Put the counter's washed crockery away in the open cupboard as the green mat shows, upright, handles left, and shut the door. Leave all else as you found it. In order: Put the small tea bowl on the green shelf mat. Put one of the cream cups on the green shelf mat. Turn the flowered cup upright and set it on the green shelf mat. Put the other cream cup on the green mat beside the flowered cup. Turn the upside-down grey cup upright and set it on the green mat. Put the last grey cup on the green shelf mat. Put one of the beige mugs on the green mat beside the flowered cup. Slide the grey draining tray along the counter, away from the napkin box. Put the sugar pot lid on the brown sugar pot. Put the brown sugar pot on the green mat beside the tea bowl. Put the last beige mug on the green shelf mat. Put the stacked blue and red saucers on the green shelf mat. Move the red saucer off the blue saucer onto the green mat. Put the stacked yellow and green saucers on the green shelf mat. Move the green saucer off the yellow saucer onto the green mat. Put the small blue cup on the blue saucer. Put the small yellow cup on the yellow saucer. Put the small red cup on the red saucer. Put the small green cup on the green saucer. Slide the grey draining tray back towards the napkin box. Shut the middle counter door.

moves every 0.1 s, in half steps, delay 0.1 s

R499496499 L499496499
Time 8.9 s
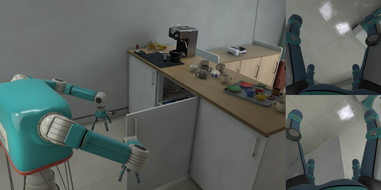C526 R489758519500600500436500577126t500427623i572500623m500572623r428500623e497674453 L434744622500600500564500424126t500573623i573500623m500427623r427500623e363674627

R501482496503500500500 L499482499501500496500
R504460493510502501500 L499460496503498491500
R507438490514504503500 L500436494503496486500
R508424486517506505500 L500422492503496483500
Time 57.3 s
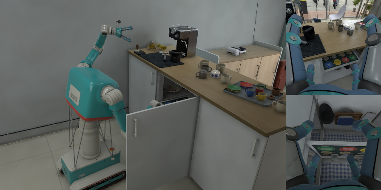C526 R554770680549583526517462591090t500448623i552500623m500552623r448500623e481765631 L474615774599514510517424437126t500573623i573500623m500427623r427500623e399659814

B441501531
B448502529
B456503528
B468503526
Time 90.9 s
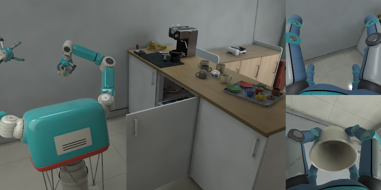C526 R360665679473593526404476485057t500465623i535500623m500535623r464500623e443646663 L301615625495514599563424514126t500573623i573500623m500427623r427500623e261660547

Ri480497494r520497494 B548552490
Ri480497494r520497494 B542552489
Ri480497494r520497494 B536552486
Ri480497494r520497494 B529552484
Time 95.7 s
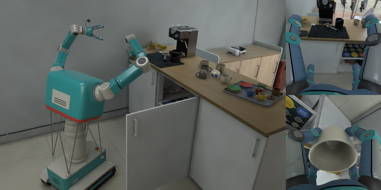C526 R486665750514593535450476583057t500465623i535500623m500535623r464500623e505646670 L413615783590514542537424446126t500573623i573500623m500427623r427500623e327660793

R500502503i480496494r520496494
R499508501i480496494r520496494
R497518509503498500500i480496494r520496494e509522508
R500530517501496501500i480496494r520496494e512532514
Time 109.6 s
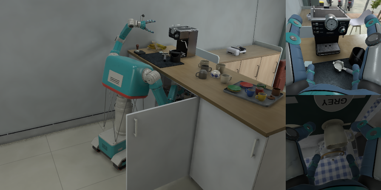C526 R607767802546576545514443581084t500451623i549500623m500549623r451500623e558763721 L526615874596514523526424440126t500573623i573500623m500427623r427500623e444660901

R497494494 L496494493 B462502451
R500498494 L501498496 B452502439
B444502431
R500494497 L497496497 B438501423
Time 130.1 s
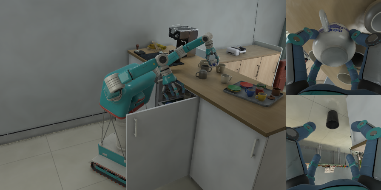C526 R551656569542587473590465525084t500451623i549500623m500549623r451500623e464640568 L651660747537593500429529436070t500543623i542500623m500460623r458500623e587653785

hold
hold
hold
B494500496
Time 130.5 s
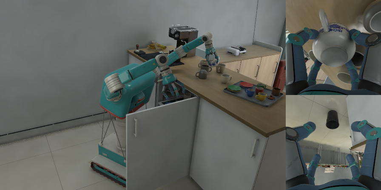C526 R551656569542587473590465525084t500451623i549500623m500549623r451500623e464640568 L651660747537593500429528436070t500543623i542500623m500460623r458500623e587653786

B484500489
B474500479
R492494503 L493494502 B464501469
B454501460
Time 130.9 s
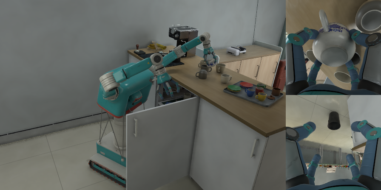C526 R540656571541587471591465522084t500451623i549500623m500549623r451500623e456640572 L645660746537593499427528438070t500543623i542500623m500460623r458500623e583653787

L496494499 B447500456
R497496503 L499496501499500499500 B441499450
B436500441
R497496500 B433500434
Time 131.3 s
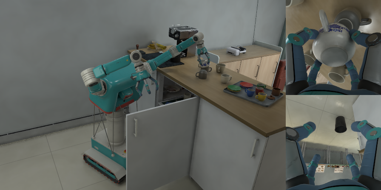C526 R508656580538587468593465513084t500451623i549500623m500549623r451500623e427640588 L631661743537593495421528445070t500543623i542500623m500460623r458500623e574653790

B433499432
B434499430
B437499430
L499496499 B443497434
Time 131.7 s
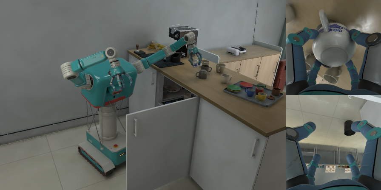C526 R469655594533587463594465501084t500451623i549500623m500549623r451500623e390640612 L612660739536593490415528456070t500543623i542500623m500460623r458500623e563653793

B449497437
R500498500 B457496442
L500498500 B467495450
L501498501 B477494457
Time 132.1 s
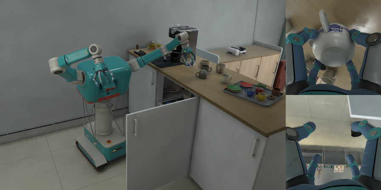C526 R444655606529587460593465492084t500451623i549500623m500549623r451500623e365640634 L600660737535593487411528465070t500543623i542500623m500460623r458500623e555653796

B488493466
R501500499 L501498499 B488493477
L501498501 B476492489
R502492510 B462493488
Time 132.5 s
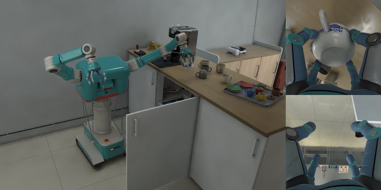C526 R435657609528587459593465488084t500451623i549500623m500549623r451500623e354640643 L596661734534593486409528468070t500543623i542500623m500460623r458500623e553653794

L490488516 B454495477
L494494497 B453496476
B461497477
B474497477
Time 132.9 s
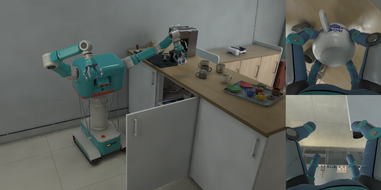C526 R424655627528587459593465489084t500451623i549500623m500549623r451500623e344640659 L584660754534593486410528468070t500543623i542500623m500460623r458500623e540653814

R497498500 Li480499496m499521495r520499496
L501498499
R503500497 L503500497
R501496504 Li480499496m499521495r520499496
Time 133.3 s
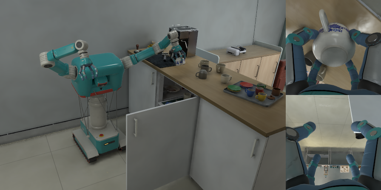C526 R417656628526587458592465485084t500451623i549500623m500549623r451500623e338640664 L582661749534593485409528471070t500543623i542500623m500460623r458500623e540653812

Li480499496m499521495r520499496
Li480499496m499521495r520499496
Li480499496m499521495r520499496
Li480499496m499521495r520499496
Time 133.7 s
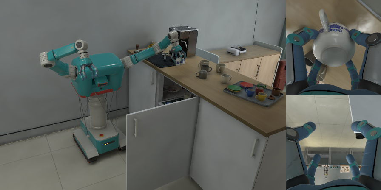C526 R417656629526587458592465485084t500451623i549500623m500549623r451500623e338640664 L582660749534593485409528471070t500543623i542500623m500460623r458500623e540653811

Li480499496m499521495r520499496
Li480499496m499521495r520499496
R501496504501500499500t500494500i506500500m500506500r494500500 L491494497497500503500i480499496m499521495r520499496 B500500500
R504490510507498496500t500492500i508500500m500507500r492500500 L477486489493498513500i480499496m499521495r520499496
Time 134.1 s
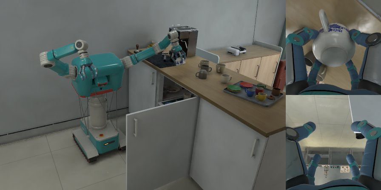C526 R417656629526587458592465485085t500451623i549500623m500549623r451500623e338640664 L582660749533593484409528471070t500543623i542500623m500460623r458500623e540653811

R510482515514498491500 L461478477489494523500i480499496m499521495r520499496
R516474521518498490500r496500500 L446472467485492530500i480499496m499521495r520499496
R520466525521498487500 L433466460481492537500i480499496m499521495r520499496
R523458531522498483500m500501500 L421460455480492544500i480499496m499521495r520499496
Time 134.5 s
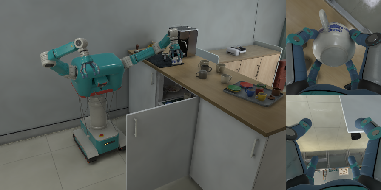C526 R420652632532589468590461483098t500444623i556500623m500556623r444500623e340639664 L572656743517596477407508465070t500543623i542500623m500460623r458500623e540652807

R526456531524498481500 L416460449480490550500i480499496m499521495r520498496
R527454532527498481500 L414460448481490551500i480498496m499521495r520498496
R529456533527496481500 L417460448481490551500i480498496m499521495r520498496
R527456532525496483500 L416460449482490550500i480498496m499521495r520498496e497494480
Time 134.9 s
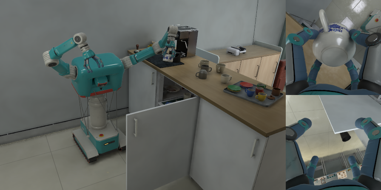C526 R426643639545588485585453476099t500444623i557500623m500556623r444500623e345638664 L553648732484592463413469461070t500543623i542500623m500460623r458500623e539649800

R527456532525498483500 L414460448484490551500i480498496m499521495r520498496
R526456534525498483500 L414460448485492553500i480498496m499521495r520498496
R526456534527496481500e520492502 L414462448485494555500i480498496m499521495r520498496
R527456532527496481500e518492504 L414462448487494554500i480498496m499521495r520498496
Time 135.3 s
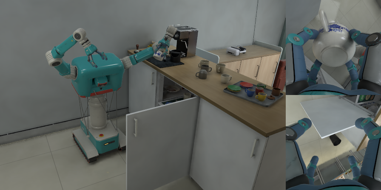C526 R433634647556583503579447468099t500444623i557500623m500556623r444500623e350637665 L534640720454575452435435461070t500543623i542500623m500460623r458500623e539649795

R527454532525498483500 L413462449488494553500i480498496m499521494r520498496
R527456532527496484500 L411462448490496554500i480498496m499521494r520498496
R527458532528496483500 L414462448488498555500i480498496m499521494r520498496
R529458533527496481500 L414462448488498555500i480498496m499521495r520498496
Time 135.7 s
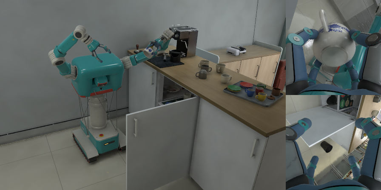C526 R439625654566572520573445459099t500444623i557500623m500556623r444500623e355635665 L515631708431547445468412465070t500543623i542500623m500460623r458500623e540652793

R526458534525498483500 L414462448490500554500i480498496m499521495r520498496e505518483
R526456534525498483500 L411462448492502554500i480498496m499521495r520498496
R527456532525496483500 L413462446492502554500i480498496m499521495r520498496
R529458531527496484500e528512494 L413464446491504555500i480498496m499521494r520498496
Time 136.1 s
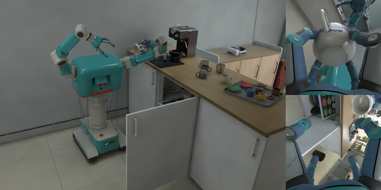C526 R446615662575556536566445449099t500444623i557500623m500556623r444500623e360636665 L493622695418508444510405471070t500543623i542500623m500460623r458500623e541657786

R527460532527496484500e528518491 L416464449491504552500i480498496m499521494r520498496
R523464528524496484500e524520490 L423466453491504547500i480498496m499521494r520498496
R519466527520496486500e522518491 L431470459492506540500i480498496m499521494r520498496
R517470522517498488500e521514493 L446474467493506533500i480498496m499521495r520498496
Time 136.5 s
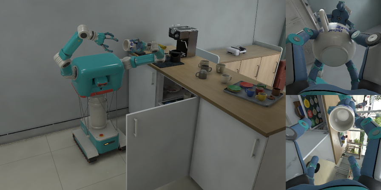C526 R451608667578541546562447442099t500444623i557500623m500556623r444500623e365639664 L478616685418479447539411475070t500543623i542500623m500461623r458500623e541663776

R513480515513498493500e511508497 L463482478496504524500i480498496m499521495r520498496
Re504504499 L481490490i480498496m499521494r520498496
R500494506 L494494500497500503500i480498496m499521494r520498496
Li480498496m499521494r520498496
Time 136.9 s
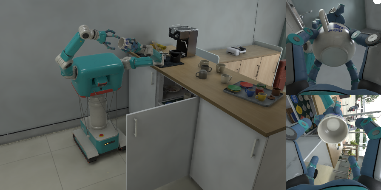C526 R454604670579534550561449439099t500444623i557500623m500556623r444500623e368640663 L472613681420466450550417476070t500543623i542500623m500461623r458500623e538668766

L499498501i480498496m499521494r520498496
Li480498496m499521495r520498496
Li480498496m499521495r520498496
R497498503 L497496503i480498496m499521494r520498496
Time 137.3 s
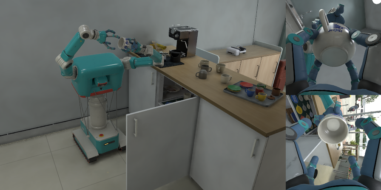C526 R454604670579534550561449439099t500444623i557500623m500556623r444500623e368640663 L472613681421466450551417476070t500543623i542500623m500461623r458500623e538668765

Li480498496m499521494r520498496
Li480498496m499521494r520498496
Li480498496m499521494r520498496
Li480498496m499521494r520498496
Li480498496m499521494r520498496
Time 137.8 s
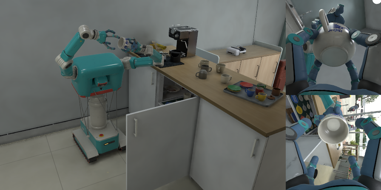C526 R453604670579534550561449439099t500444623i557500623m500556623r444500623e368640663 L471613681421466450551417476070t500543623i542500623m500461623r458500623e538668765

R506500506 Li480498496m499521494r520498496
R514504511 Li480498496m499521494r520498496
R524508518 L499498501i480498496m499521494r520498496
R530512521 Li480498496m499521494r520498496
R533512521 Li480498496m499521494r520498496
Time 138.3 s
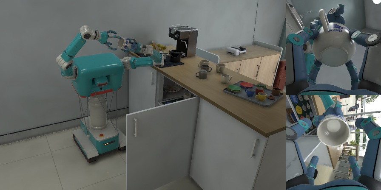C526 R457606672579534550561449439099t500444623i557500623m500556623r444500623e369641663 L471613681421466450551417476070t500543623i542500623m500461623r458500623e538668765

R533512521 Li480498496m499521494r520498496
R531510522499500499500 Li480498496m499521494r520498496
R530510521 Li480498496m499521494r520498496
R526508519 Li480498496m499521494r520498496
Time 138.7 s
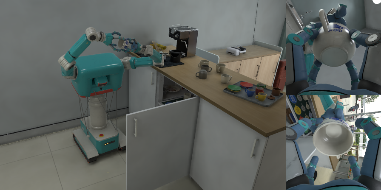C526 R464609676580534550560449439099t500444623i557500623m500556623r444500623e373642663 L471613681421466450551417476070t500543623i542500623m500461623r458500623e538668765

R524508518 Li480498496m499521494r520498496
R519506515 Li480498496m499521494r520498496
R514504511 Li480498496m499521494r520498496
R509502508 Li480498496m499521494r520498496
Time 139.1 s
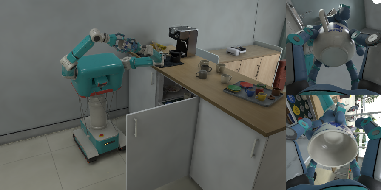C526 R470611680580534550560448439099t500444623i557500623m500556623r444500623e376643664 L471613681421466450551417476070t500543623i542500623m500461623r458500623e538668765

Li480498496m499521494r520498496
Li480498496m499521494r520498496
Li480498496m499521494r520498496
Rt500503500i497500500m500497500r503500500 Li480498496m499521494r520498496
Rt500506500i494500500m500494500r506500500 Li480498496m499521494r520498496
Li480498496m499521494r520498496
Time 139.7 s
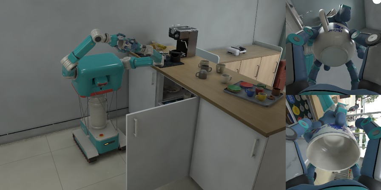C526 R471612680580534550560448439097t500445623i556500623m500555623r445500623e376643664 L471613681421466450551417476070t500543623i542500623m500461623r458500623e538668765

Ri494500500m500494500r506500500 Li480498496m499521494r520498496
Ri494500500m500494500r506500500 Li480498496m498521494r520498496
Ri495500500m500495500r505500500 Li480498496m498521494r520498496
Rt500502500i495500500m500495500r506500500 Li480498496m498521494r520498496
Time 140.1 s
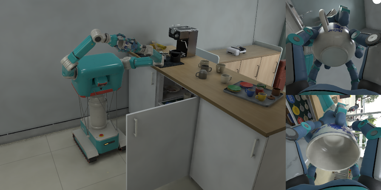C526 R471612680580534550560448439086t500449623i549500623m500549623r451500623e376643664 L471613681421466450551417476070t500543623i542500623m500461623r458500623e538668765

Rt500503500i495500500m500495500r505500500 Li480498496m498521494r520498496
Rt500504500i495500500m500495500r505500500 Li480498496m498521494r520498496
Rt500504500i495500500m500495500r505500500 Li480498496m498521494r520498496
Rt500505500i499500500m500495500r505500500 Li480498496m498521494r520498496
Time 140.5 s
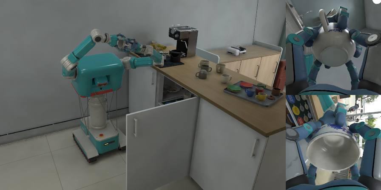C526 R471612680580534550560448439078t500452623i544500623m500544623r456500623e376643664 L471613681421466450551417476070t500543623i542500623m500461623r458500623e538668765

Rt500505500i501500500m500500501r500500501 Li480498496m498521494r520498496
Rt500505500i501500500m500501500r499500500 Li480498496m498521494r520498496
Rt500502501i496500500m500496500r504500500 Li480498496m498521494r520498496
Rt500507500i487500499m500486498r513500498 Li480498496m498521494r520498496
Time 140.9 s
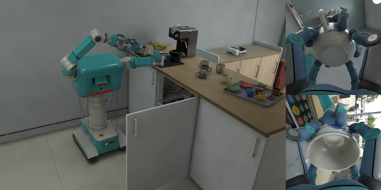C526 R471612680580534550560448439073t500456623i545500623m500543623r456500623e376643664 L471613681421466450551417476070t500543623i542500623m500461622r458500623e538668765

R499496501t500512498i479500496m500478495r521500495 Li480498496m498521494r520498496
Rt500515497i478500495m500476494r522500495 Li480498496m498521494r520498496
Rm500478494 Li480498496m498521494r520498496
Li480498496m498521494r520498496
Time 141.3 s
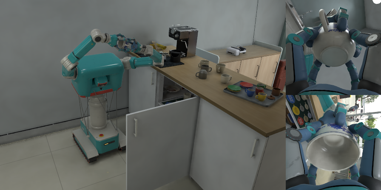C526 R471612680580534550560448439070t500457623i542500623m500541623r459500623e377643664 L471613681421466450551417476070t500543623i542500623m500461622r458500623e538668765

Li480498496m498521494r520498496
Li480498496m498521494r520498496
Lt500487498i483498497m499518496r517498497
Lt500495499i493499499m499508499r507499499
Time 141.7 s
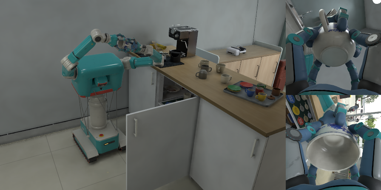C526 R471612680580534550560448439070t500458623i542500623m500541623r459500623e377643664 L471613681421466450551417476070t500543623i542500623m500461622r458500623e538668765

Lt500501500i501500500m500499500r499500500
Lt500502500i502500500m500498500r498500500
Lt500503500i503500500m500497500r497500500
Lt500504500i504500500m500497500r496500500
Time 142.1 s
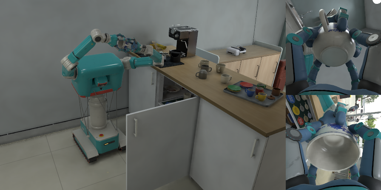C526 R471612680580534550560448439070t500458623i542500623m500541623r459500623e377643664 L471613681421466450550417476073t500545623i544500623m500459623r456500623e538668765

Lt500510500i510500500m500488500r490500500
Lt500517500i517500500m500480500r483500500
Lt500516500i519500500m500478500r481500500
Lt500512500
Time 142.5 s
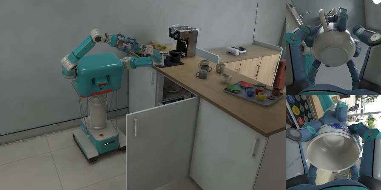C526 R471612680580534550560448439070t500458623i542500623m500541623r459500623e377643664 L471613681421466450551417476093t500555623i553500623m500449623r447500623e538668765

hold
hold
Lm500499500
hold
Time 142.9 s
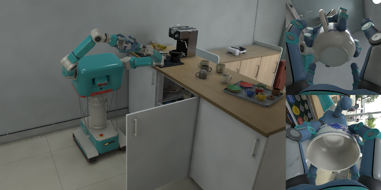C526 R471612680580534550560448439070t500458623i542500623m500541623r459500623e376643664 L471613681421466450551417476120t500567623i566500623m500434623r434500623e538668765

hold
Ri479501496m499478495r521501495 L504500507
Ri479501496m499478495r521501495 L514504514
R494494500i479501496m499478495r521501495 L524508518
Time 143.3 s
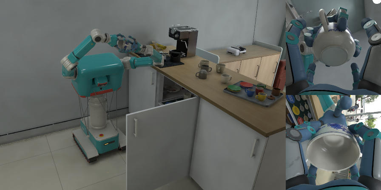C526 R470612680580534550560448439070t500458623i542500623m500541623r459500623e376643664 L472613682421466450551417476121t500567623i566500623m500433623r434500623e539669766

R487492496i479501496m499478495r521501496e489494500 L530510521501500499500
R477494486497500503500i479501496m499478495r521502496 L533508523503496494500
R471500481494502506500i479502496m499478495r521502496 L530504524504492487500
R461508471487504510500i479502496m499478495r521502495 L527500518507488479500
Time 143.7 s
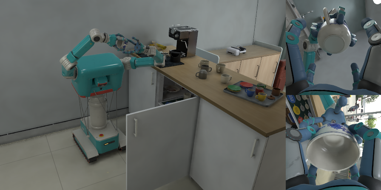C526 R468611678579535550561449440070t500458623i542500623m500541623r459500623e375643664 L478615685421468448550416476121t500567623i566500623m500433623r434500623e541670772

R451518461480506514500i479502496m499478495r521502495 L523496514511482472500
R444528454472508520500i479502496m499478495r521502495 L521492512511478469500
R440540447466508526500i479502495m499478494r521502495 L520490514511476466500
R438546443464510529500i479502495m499478494r521502495e459488502 L521492512511474466500
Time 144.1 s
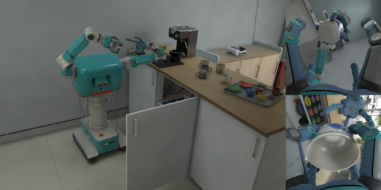C526 R458616670577550540564447444070t500458623i542500623m500541623r459500623e369641663 L484616688423486437536410476121t500567623i566500623m500433623r434500623e542659783

R437550442462512530500i479502496m499478495r521502495e456486502 L521490512509472467500
R435550443462512530500i479502496m499478495r521502495 L519490512508472469500
R435552440462512530500i479502496m499478495r521502495 L519492510507472467500
R435554440459512530500i479502496m499478495r521502496 L520494508505470469500
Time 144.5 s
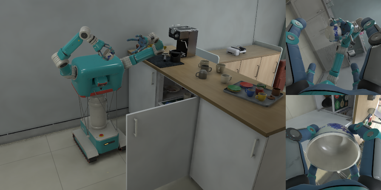C526 R445628657566573518571448453070t500458623i542500623m500541623r459500623e360639663 L489615690437508423518405475121t500567623i566500623m500433623r434500623e538648792

R435552443459512530500i479502496m499478495r521502496 L519492512504470470500
R435550443461512529500i479502496m499478495r521502496 L517490514502468469500
R437552442459510528500i479502496m499478495r521502496e452506498 L519492510502468469500
R440550444464510526500i479502496m499478495r521502495e453506499 L519492510499468469500
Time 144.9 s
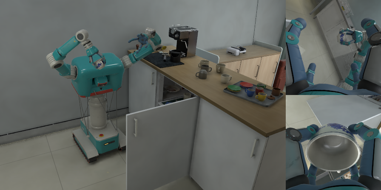C526 R431640643548587489578452461070t500458623i542500623m500541623r459500623e351640662 L494614692459522412502403474121t500567623i566500623m500433623r434500623e534640799

R448542453466510523500i479502496m499478495r521502495 L519494512497468472500
R458534463473508519500i479502496m499478495r521502495 L517492511495470473500e492490509
R466528469478506515500i479502496m499478495r521502495 L517494508495470473500e500500497
R478516482486504509500i479502496m499478495r521503496 L516494507494474477500e503504494
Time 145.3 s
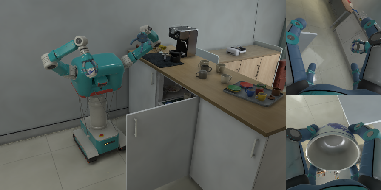C526 R419650631531588464584457467070t500458623i542500623m500541623r459500623e342642662 L499613694486527405488404475121t500567623i566500623m500433623r434500623e530635803

R491504494i479503496m499478495r521503496 L511494508493480482500
Ri479503496m499478495r521503496 L506496506496488490500
Ri479503496m499478495r521503495 L500496503499496496500
Ri479503496m499478495r521503495
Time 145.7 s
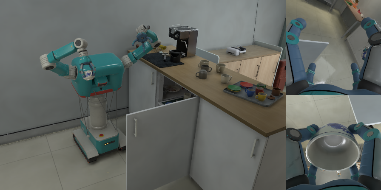C526 R416653629527587458585458468070t500458623i542500623m500541623r459500623e340643662 L502613695504523403479405476121t500567623i566500623m500433623r434500623e530635802

Ri479503496m498478495r521503495
Ri479503496m498478495r521503495
Ri479503496m498478495r521503496 B500500508
Ri479503496m498478495r521503496 B500500523
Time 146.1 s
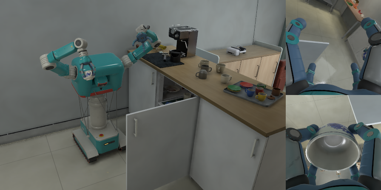C526 R416653629527587458585458468070t500458623i542500623m500541623r459500623e340643662 L502613695504523403478405476121t500567623i566500623m500433623r434500623e530635802

Ri479503496m498478495r521503496 L501496504 B500500537
R501494504i479503496m498478495r521503495 B500502539
Ri479503496m498478495r521503495 B500503528
Ri479503496m498478495r521503495
